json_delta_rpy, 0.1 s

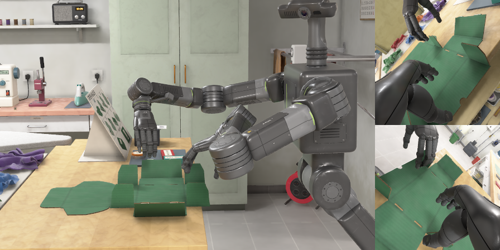R 526 -141 121, -1 1 -100, -20 98 1, 74, tips 15 3 125, 21 92 126, 4 93 125, -12 91 121, -28 93 108. L 355 -6 82, 13 -5 -99, -92 38 -14, 80, tips 15 -1 125, 21 -99 126, 4 -93 126, -13 -93 121, -28 -98 106. Base. Camera 436 1831 581, -2 -98 -19, -100 2 -1

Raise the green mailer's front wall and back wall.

{"right": {"position": {"x": 7.1, "y": 0.9, "z": -0.5}, "rotation": {"roll": -0.1, "pitch": -0.2, "yaw": 0.2}, "grip": 0.72, "thumb": {"thumb_x": 0.0, "thumb_y": -6.0, "thumb_z": -1.0}, "index": {"index_x": 0.0, "index_y": 1.6, "index_z": -0.5}, "middle": {"middle_x": 0.0, "middle_y": -1.4, "middle_z": 0.0}, "ring": {"ring_x": 0.0, "ring_y": -1.6, "ring_z": 0.0}}, "left": {"position": {"x": -2.4, "y": -5.1, "z": -3.5}, "rotation": {"roll": -0.4, "pitch": -2.4, "yaw": 2.7}, "grip": 0.75, "thumb": {"thumb_x": 0.0, "thumb_y": -1.7, "thumb_z": 0.3}, "index": {"index_x": -0.1, "index_y": 1.6, "index_z": 0.5}, "middle": {"middle_x": 0.0, "middle_y": 1.4, "middle_z": 0.0}, "ring": {"ring_x": 0.0, "ring_y": 1.6, "ring_z": 0.0}, "little": {"little_x": 0.0, "little_y": -0.9, "little_z": -0.2}}}
